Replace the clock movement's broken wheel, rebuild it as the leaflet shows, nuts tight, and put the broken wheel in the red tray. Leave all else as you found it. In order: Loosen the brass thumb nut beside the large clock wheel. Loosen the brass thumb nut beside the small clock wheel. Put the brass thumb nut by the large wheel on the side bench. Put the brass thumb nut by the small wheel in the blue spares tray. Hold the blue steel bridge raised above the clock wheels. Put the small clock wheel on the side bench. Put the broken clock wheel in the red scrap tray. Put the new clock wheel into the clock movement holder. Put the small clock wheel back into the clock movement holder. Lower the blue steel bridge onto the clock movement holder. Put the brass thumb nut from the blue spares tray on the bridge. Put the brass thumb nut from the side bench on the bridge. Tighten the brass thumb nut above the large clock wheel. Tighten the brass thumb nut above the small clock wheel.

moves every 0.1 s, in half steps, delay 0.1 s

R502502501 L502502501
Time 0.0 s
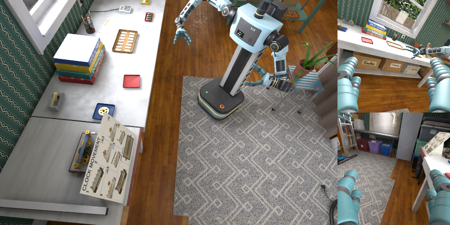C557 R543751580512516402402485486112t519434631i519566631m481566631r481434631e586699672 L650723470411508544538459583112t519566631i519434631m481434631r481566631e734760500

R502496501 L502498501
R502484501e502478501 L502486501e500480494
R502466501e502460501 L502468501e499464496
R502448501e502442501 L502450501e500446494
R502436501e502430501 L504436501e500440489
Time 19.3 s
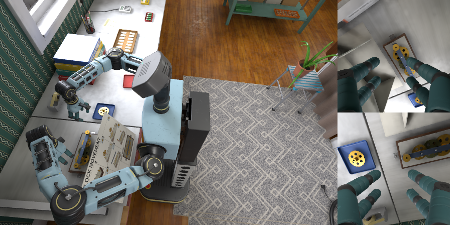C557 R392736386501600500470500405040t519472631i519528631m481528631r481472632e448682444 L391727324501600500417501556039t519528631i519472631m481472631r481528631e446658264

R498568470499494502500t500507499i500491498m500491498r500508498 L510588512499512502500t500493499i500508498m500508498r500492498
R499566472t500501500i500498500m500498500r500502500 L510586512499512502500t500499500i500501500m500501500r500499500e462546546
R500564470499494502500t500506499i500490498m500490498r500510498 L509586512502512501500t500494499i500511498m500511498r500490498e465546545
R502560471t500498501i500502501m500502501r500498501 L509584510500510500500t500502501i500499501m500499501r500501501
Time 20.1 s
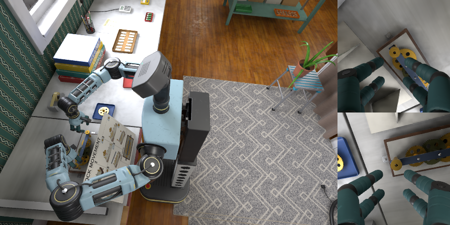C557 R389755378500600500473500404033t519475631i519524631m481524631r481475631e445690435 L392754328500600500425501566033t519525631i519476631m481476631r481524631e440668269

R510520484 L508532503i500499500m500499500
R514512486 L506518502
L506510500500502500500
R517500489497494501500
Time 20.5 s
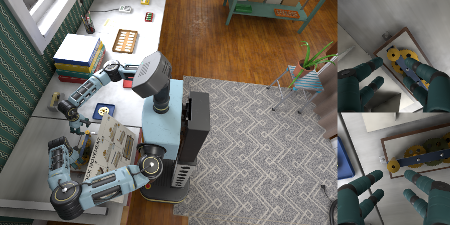C557 R388758377501600501473501404034t519475631i519525631m481525631r481475631e445691433 L393758328500600500426500567033t519525632i519475631m481475631r481525631e439671270

hold
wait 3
L504498499
hold
L504498501
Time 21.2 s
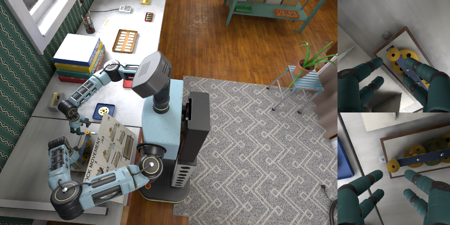C557 R388758377500600500473500404034t519475631i519525631m481525631r481475631e445691433 L393758328500600501426500568034t519525632i519475631m481475631r481525631e439671270

hold
hold
hold
R519500490t500501500i500498500m500498500r500502500 L507504498t500498500i500501500m500501500r500499500
R519504490t500505499i500492498m500492498r500508498 L507508498497500501500t500494498i500507498m500507498r500493498
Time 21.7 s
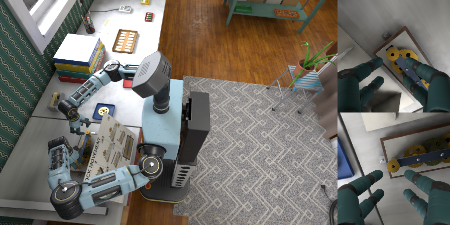C557 R388758377500600500473500404034t519475631i519525631m481525631r481475631e445691433 L392758328500600501426500568034t519525632i519475631m481475631r481525631e439671270

R521512488t500501500i500499500m500499500r500501500 L508516496t500498500i500501500m500501500r500499500
R521518488t500501500i500500501m500500501r500501500 L507522498i500501500m500501500r500499500
R521526488i500502501m500502501r500498501 L506528496r500501501
R519530490i500501500m500501500 L506532496e483530536
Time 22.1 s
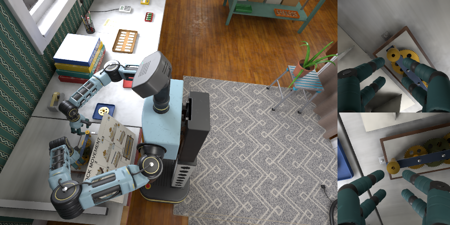C557 R389761377500600500473500404029t519477631i519522631m481522631r481478631e445693433 L393761328500600500426500568028t519522631i519478631m481478631r481522631e439672270

R519530490 L506532496
R517524489 L505528498
R516516491 L505520498
R519510490 L504514499
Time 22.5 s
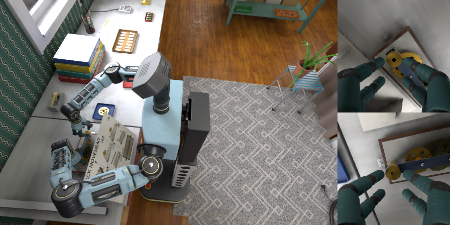C557 R389766377500600500473500404029t519478631i519523631m481523631r481477631e445695432 L393766328500600500427500568029t519523631i519478631m481478631r481522631e438674272

hold
R519500488
hold
hold
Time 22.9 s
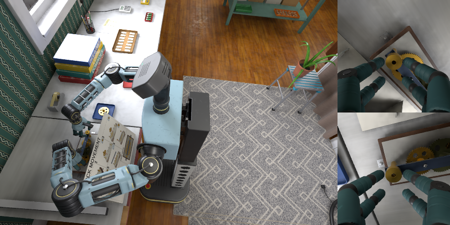C557 R389767377500600500473500404029t519478631i519523631m481523631r481477631e445696432 L393767328500600500426500568029t519523631i519478631m481478631r481522631e438674272

Rt500505500i500495500m500495500r500506500 Lt500494500i500505500m500505500r500494500
hold
Rt500505500i500495500m500495500r500506500 L505500498497498501500t500494499r500494499
R517498487497492501500t500499500i500498500m500495500r500505500 Lt500499499i500499500m500505500r500496500
Rt500511496i500483494m500484494r500516493 L505500498498496499500t500487495i500517494m500515494r500484493
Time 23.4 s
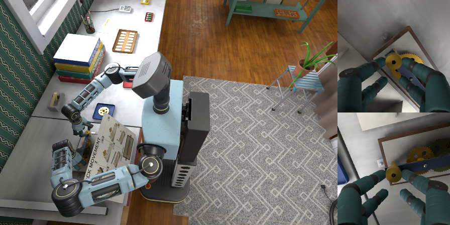C557 R389767377500600500473500404023t519481631i519519631m481517631r481484631e446696433 L393767328500600499426500567023t519519632i519480631m481483631r481516631e438674272

R517498487497488501500t500522490i500468483m500470484r500531483 L505500498500496500500t500477490i500532484m500529485r500470484
R518496485500486500500t500528485i500460474m500465476r500535475 L504500499500492500500t500470484i500540475m500534476r500465475
R518496485500480500500t500525487i500463477m500476483r500524483 L504500499499486502500t500473486i500537478m500524484r500476483
R519496481500464500500t500525488i500464478m500477484r500523484 L502500501499470502500t500474488i500535480m500522486r500478486
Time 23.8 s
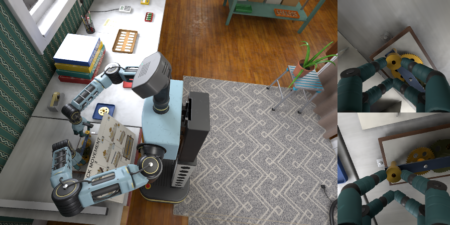C557 R389767377500600500477500403018t519483630i519517631m481506627r481496626e445696432 L393767328500600500423500564018t519517630i519483631m481494626r481504626e438674272

R519494477497444501500t500524489i500464479m500477486r500522486 L499500502499450502500t500476489i500533481m500520488r500480487
R521494471497408501500m500478486 L492500504500414500500t500477489i500533482r500481488e483520543
R522496468498374499500t500523489i500465480 L490500505498382499500t500477490i500532483m500519489r500481489
R527496465500352500500 L487500502498358499500t500478490i500531483m500518489r500482489
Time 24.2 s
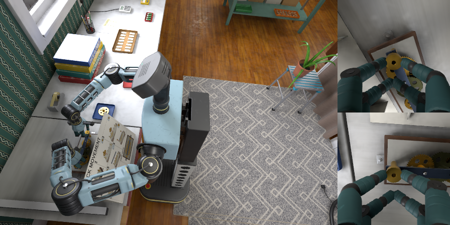C557 R389767375500600499518500402018t519483630i519517631m481506627r481496627e445695431 L391767329500600500404500529018t518517631i519483631m481494627r481504626e437674274

R531496467500342500500t500522490i500466481m500479487r500521487 L486500497497348501500i500531484m500518490e483520547
R535496472499340502500m500480487r500520487 L488500493499344502500t501478491i500530484m500517490r500483490e484518543
R538496477499338502500i500467481 L490500488497344501500e484518543
R540496484499338502500m500480488 L495500485497344501500e487532531
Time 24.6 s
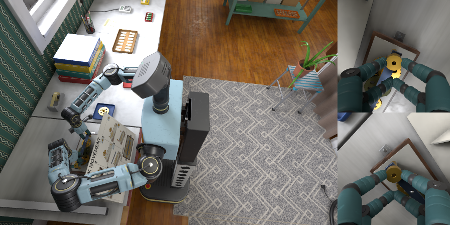C557 R391767372500600500586500449018t519483630i519517631m481506627r481496627e445694430 L387767328500600500416500446018t518517631i519483631m481494627r481504627e436673276

R539498491500338500500 L498500482498344499500t500479491i500528486m500516491r500484491
R537498496500340500500 L504500478498344499500r500485491
R535498504500340500500t500521491i500467482m500481488r500519488 L508500477500344500500t500480492i500527487m500515492
R533498510500342500500 L513500477497344501500r500486492
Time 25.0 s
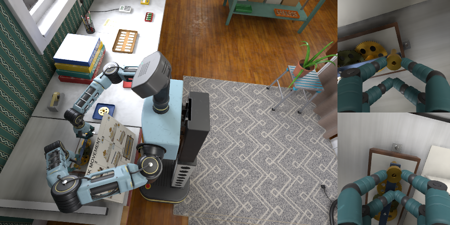C557 R395767371500600500594500535018t519484630i519518631m481506627r481496627e445693432 L385767325500600500489500401018t518517631i519483631m481494627r481504627e437674274

R529498515500342500500 L519500477497344501500
R523498519500342500500i500468483m500482489r500518489 L523500478498344499500t501482492i500526487m500514492
R517498523500342500500t500520491 L526500482498344499500t501482493m500513493r500487493
R512498526500342500500 L529500485500344500500i500525488r500488493e496528505
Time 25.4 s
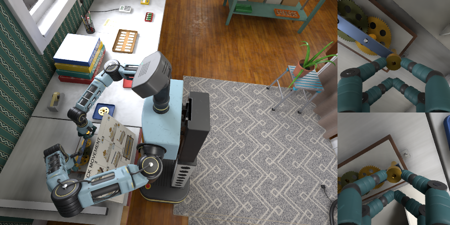C557 R398767374500600500532500595018t519483630i519517631m481506627r481496627e446691435 L386767321500600500570500429018t518517631i519483631m481494627r481504627e438673271

R508498526500342500500 L530500487497344501500t500483493
R502498524500342500500 L530500494499344502500
R496498522500342500500 L530500498498344499500m500512494r500488494
R491498518500342500500 L530500505500344500500
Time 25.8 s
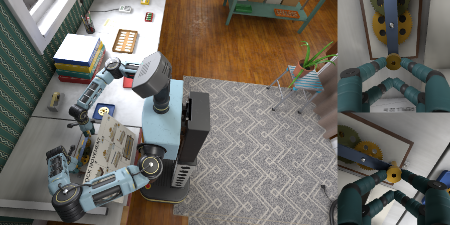C557 R397767378500600500447500585018t519483630i519517631m481506627r481496627e446690438 L390767320500600500600500510018t518517631i519482631m481493627r481504627e440673268

R489498513500342500500 L529500508500344500500
R489498507500340500500 L525500513499344502500t501484494i499525489r500489494
R489498500500344500500 L522500516500346500500i499524489m500511494
R491498495498360499500 L517500519500362500500i499524489
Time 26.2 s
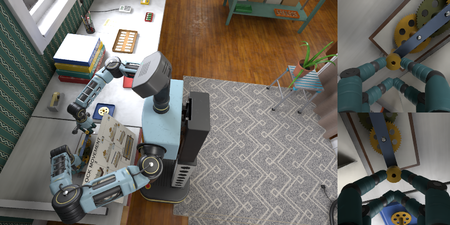C557 R394767380500600500401500512018t519483630i519517631m481506627r481496627e446690438 L394767322500600500556501583018t519517631i519482631m481493627r481505627e440673267

R495498492498382499500 L512500515500384500500
R502498490498410499500 L509500512498414499500
R506498489500436500500 L506500506498440499500
R510498489500462500500 L505500504498466499500t500485494i499523489m500510495r500490494e483516536
